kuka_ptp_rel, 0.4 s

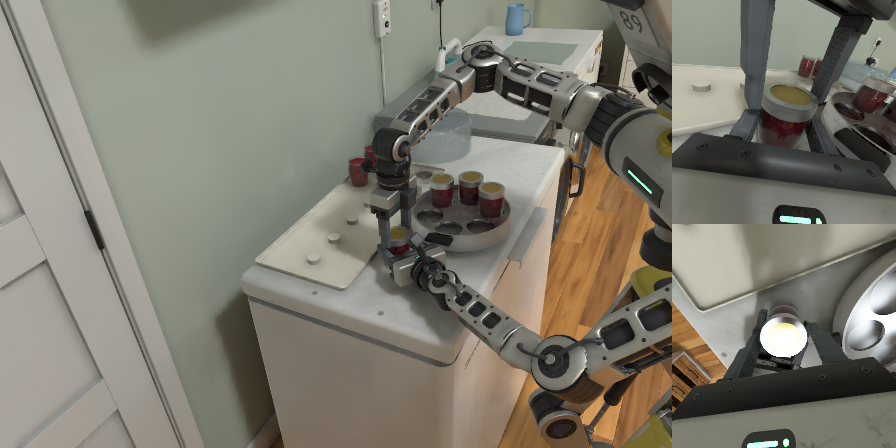R joints 110 47 -121 95 -77 74 82, 474 -255 935, 0 0 -100, -63 -77 0, 70. L joints 48 -3 -78 66 -20 2 -115, 476 -261 898, 37 -93 -9, -93 -37 0, 59. Torso joints 402. Base. Camera 566 759 1619, 3 -84 -54, -99 3 -10

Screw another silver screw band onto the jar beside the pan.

R: PTP_REL {A1 -2.04, A2 0.75, A3 3.07, A4 0.01, A5 -1.54, A6 1.67, A7 -51.00}
L: GRIP(47.9)
